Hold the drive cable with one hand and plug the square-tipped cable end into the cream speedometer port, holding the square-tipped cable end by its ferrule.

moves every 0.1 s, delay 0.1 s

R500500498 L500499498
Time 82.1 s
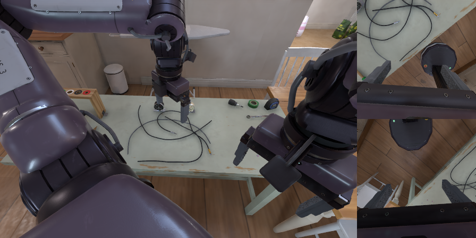C546 R541573279500600500432500573110e584495217 L493589344500600500568500427110e423515321

R500502498 L500501498
R500507498e499508501 L500507499e501507501
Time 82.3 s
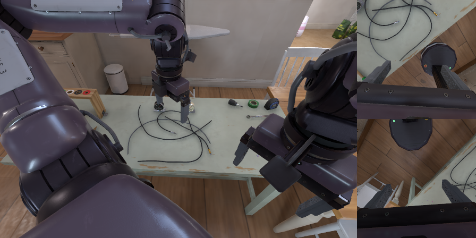C546 R541574279500600500432500573110e584495217 L493589344500600500568500427110e423515321

R500514499e499516501 L500514499e501515500
R500520499e499521501 L499520498e501520500
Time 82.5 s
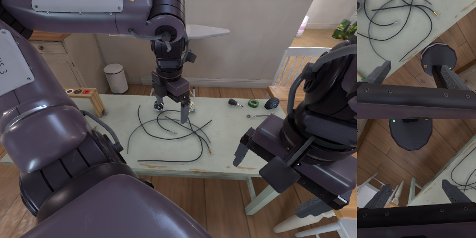C546 R541574279500600500432500573110e584494217 L493590344500600500568500427110e423514322

R500525499e501523503 L500524498e501523502
R500525498e501523503 L500524498e501523502
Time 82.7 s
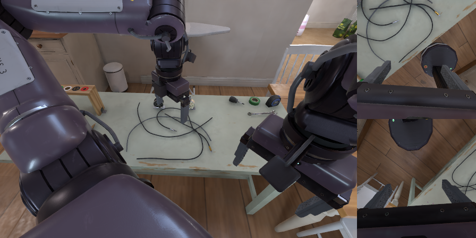C546 R541574279500600500432500573110e584494217 L493590344500600500568500427110e423514322

R500522498e501522502 L500522499e501521501
R500520498e500520501 L499520499e501520500
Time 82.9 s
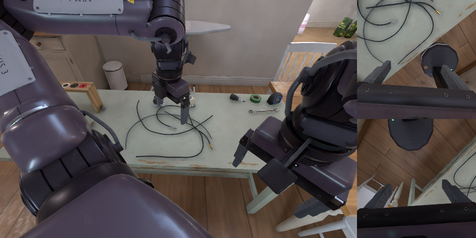C546 R541575279500600500432500573110e584496217 L493591344500600500568500427110e423515322

R499519498e499520500 L499519498e501519500
R499519498e499520501 L500519498e501520500
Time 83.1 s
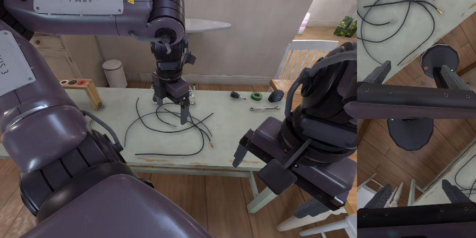C546 R541575279500600500432500573110e585496217 L493591344500600500568500427110e423515322

R500520498e500521501 L500520499e501520501
R500520499e500521501 L500519499e501520501
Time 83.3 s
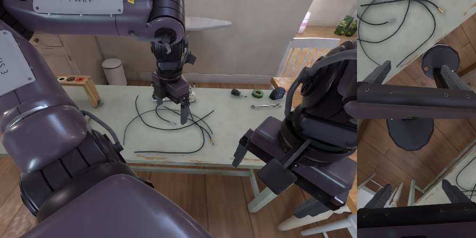C546 R541575279500600500432500573110e584494217 L493591344500600500568500427110e423514322

R500519499e499520501 L500518499e501519500
R500515498e498518499 L500514498e501517499
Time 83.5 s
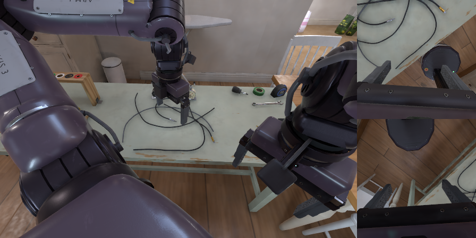C546 R541575279500600500432500573110e584494217 L493591344500600500568500427110e423514322

R500508498e498512499 L500508498e501512499
hold
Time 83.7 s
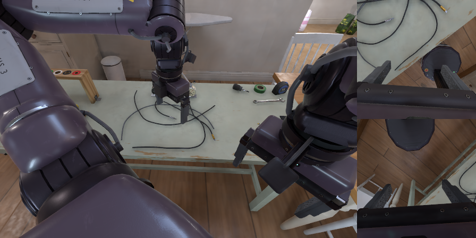C546 R541575279500600500432500573110e584495217 L493590344500600500568500427110e423515322

hold
hold
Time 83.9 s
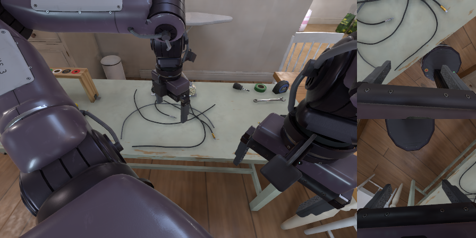C546 R541573279500600500432500573110e584495217 L493589344500600500568500427110e423515322

hold
hold
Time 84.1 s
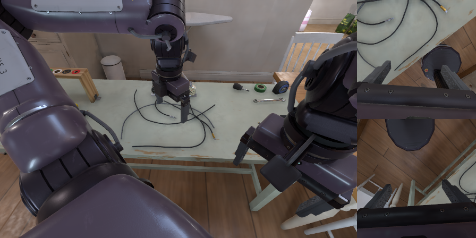C546 R541574279500600500432500573110e584495217 L493590344500600500568500427110e423515322

R500503503500505500460e496498502 L498500502500506500460e502493496
R500506507500512500460e491496503 L497501506500512500460e504486491
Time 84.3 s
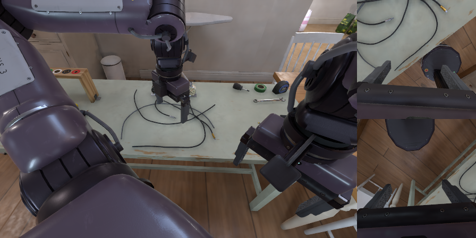C546 R541574280500600500432500574110e584495217 L493590344500600500567500426110e423515322

R501507510500519500460e489495504 L497502508500519500460e507477486
R501509512501524500500e493500509 L497503508500526500500e511472483
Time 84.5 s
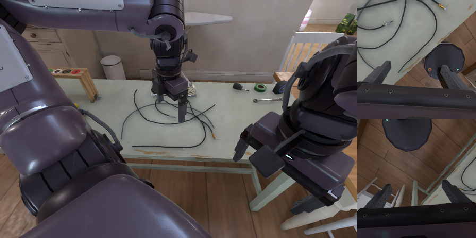C546 R541575282500600499441501581110e582494217 L493590346500600500559500419104e424512320

R499511514500524501500e499507516 L496503512501534500460e510479487
R496514516500520503460e501512521 L496504516501541499460e509489495
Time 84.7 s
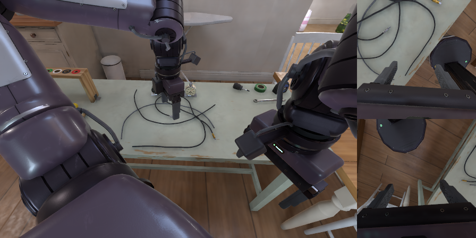C546 R541577285500600500458500591093e580493219 L492591348500600500539500408075e426506316

R494515520500518504460 L495505518500545499460e506498503
R492516522499518505460 L494506518500547500469
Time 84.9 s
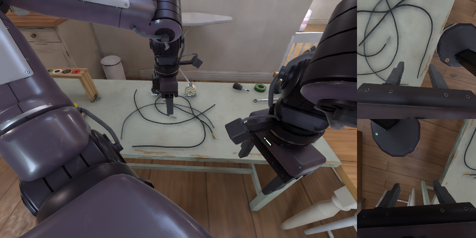C546 R540581289497600499471500596070e580496223 L491592353500600500507500400046e428503315

R490516524499517506460 L494506519501547500500
R488516524500517507460 L494506520501547500500
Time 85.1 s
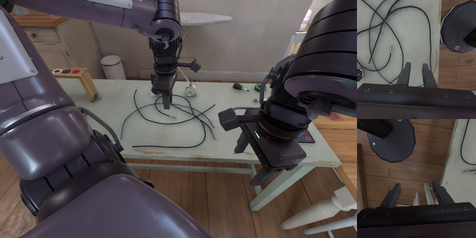C546 R538584294493600498485501599061e581499228 L490594357500600499472499404022e429503315

R488515526501517507500 L494505521501547500500e508502508
R489515528501517507500 L493506521500547500500e509503509
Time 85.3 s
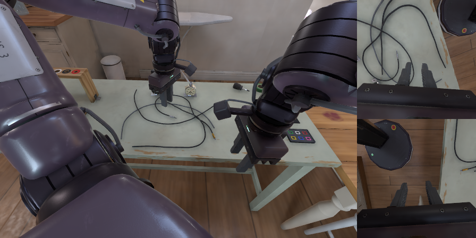C546 R535588300487599499498500600032e581503233 L488595362500600500440500420022e431501315

R489515531502517507500 L493507522500547500500e511499508
R489514532502517508500e502526521 L493506522501547500500e510502509
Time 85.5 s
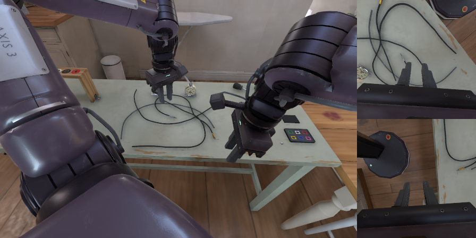C546 R532591307482598502511500599028e581508238 L487596367500600499416500446022e433502317

R491514533502516508500e500527520 L494506521501547500500e511502509
R492514535503517507500e497525519 L494507520500547500500e513501509
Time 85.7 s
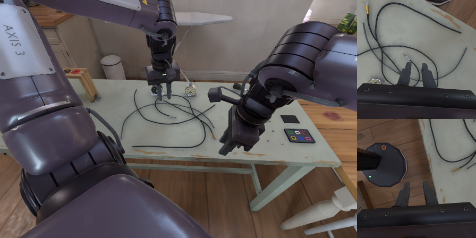C546 R530594312478598504521500598028e581513242 L485598371500600500405500470022e435502319

R493513536504517506500e495523518 L493508520500547500500e511504511
R494513537504517506500 L493510520501547499500e510506511
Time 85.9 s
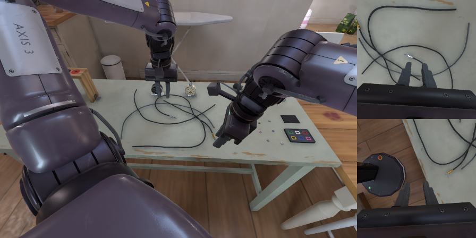C546 R528598322473596510536500593028e581519246 L484600376500600499401500514022e437502320

R495513537504517506500 L494511519501546499500e514503510
R497514537505517506500 L495511518500547500500e513505512
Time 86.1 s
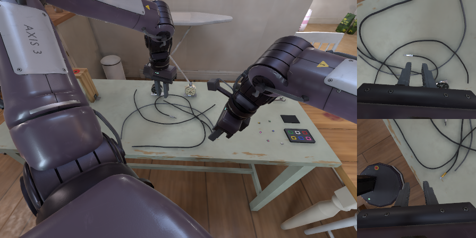C546 R527600329471595515545500589028e579524250 L482602380500600500408500540022e439503322

R499517535505517506500 L496515512500547500500e512507512
R501519533506517506500 L498521506501547500500
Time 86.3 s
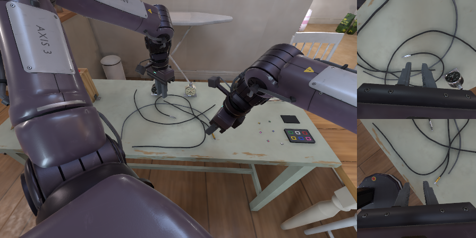C546 R526605339468592523559500581028e578529253 L481606385500600499434500575022e442504325

R502520528506517505500 L498522503501547500500
R503520523506517505500 L498521503500546499500e509509511
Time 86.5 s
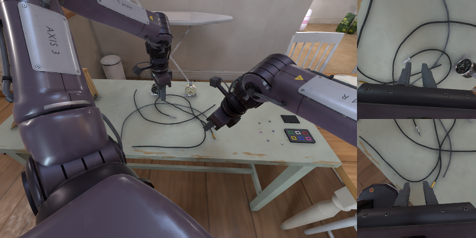C546 R526609346468590530569500572028e577534255 L481611386500600500465500594022e444504326

R505521521507517505500 L499520501500540499500e506511511
R507521520507517504500 L500519500501533499500e508508509
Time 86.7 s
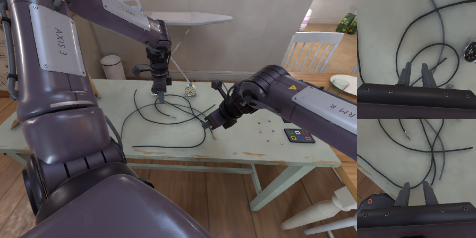C546 R527614352469587538578501563028e577539256 L480616387500600499498501600022e446506328

R509518518507517503500 L504518497500525498500
R511514517507517503500 L509517495499519495500
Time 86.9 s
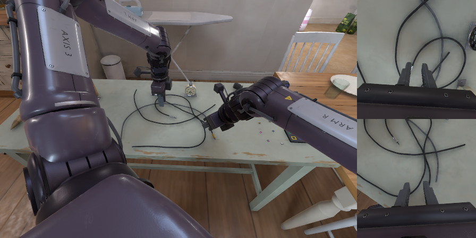C546 R528618355471585544584500555028e578544256 L480619387500600500516500599022e447507329

R511511514506515503500 L514512492498513492500
R510509511506512502500 L517507491497509490500
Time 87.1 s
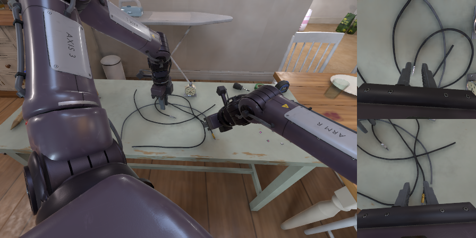C546 R531622360476581553591500541028e578549256 L483624386505600498533500594022e448509331

R507508507505509501500 L515505491497506492500
R505507504503507500500 L510505493498504494500
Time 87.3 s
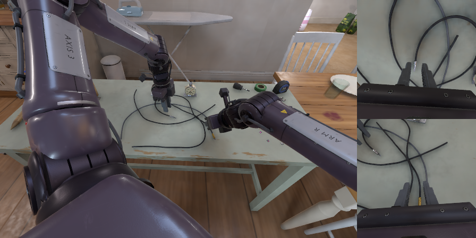C546 R533624363479579558594500533028e579551256 L487626385512599495539500592022e446510331

R503503502 L505503495
hold
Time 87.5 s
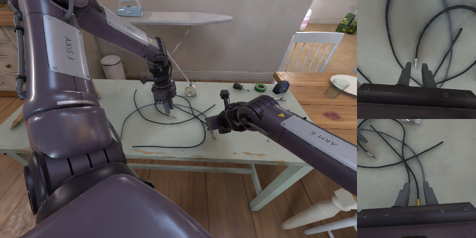C546 R534626364482578560596500529028e579553256 L489627384515599493541500591022e445512332

R500499498
hold
hold
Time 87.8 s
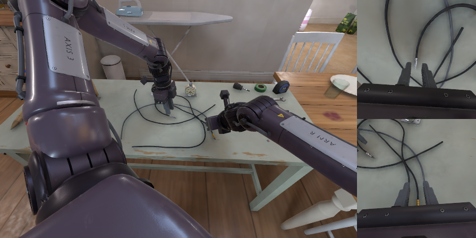C546 R534626364482578560596500529028e579553256 L489627383515599493541500591022e445512332

hold
R500499498
R500498497 L500498498
hold
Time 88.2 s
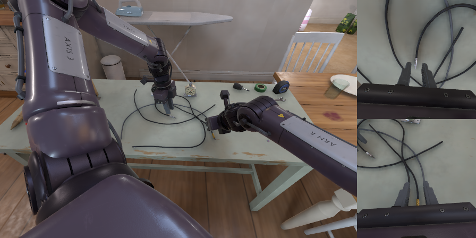C546 R534626364482578560596500529028e579553256 L489627383516599493541500591022e445512332

hold
hold
R500508499500500501487 L499508498499499500496
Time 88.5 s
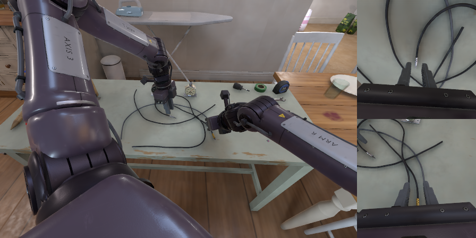C546 R534626364482578560596500529028e579553256 L489627383515599493541500591022e445512332

R500517499 L498516498
R499519500 L498518499500499500500
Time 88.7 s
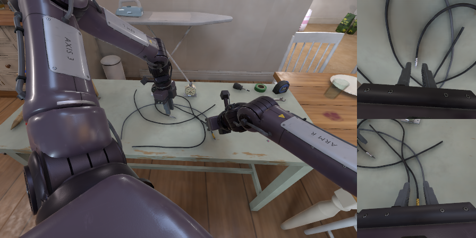C546 R534627364482578560596500529028e579554256 L489628383516599493541500591022e445513333

R500515500 L499515499
R500512498 L499512498500499499500
